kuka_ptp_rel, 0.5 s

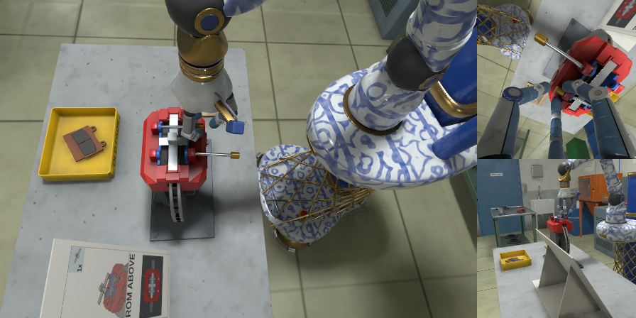R joints -3 19 -1 97 1 65 14, 509 17 291, 0 0 -100, 98 -21 0, 25, tips 0 -19 146, 18 9 146, -19 10 146. Torso joints 541. Base. Camera 570 286 754, -21 -36 -91, -95 28 11

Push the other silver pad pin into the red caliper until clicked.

PTP_REL {A1 -5.19, A2 -5.60, A3 2.13, A4 5.07, A5 -0.59, A6 0.50, A7 7.49}
GRIP(26.0)
SET_index({index_x -0.5, index_y 0.9, index_z 0.4})
SET_middle({middle_x 1.1, middle_y -0.8, middle_z 0.5})
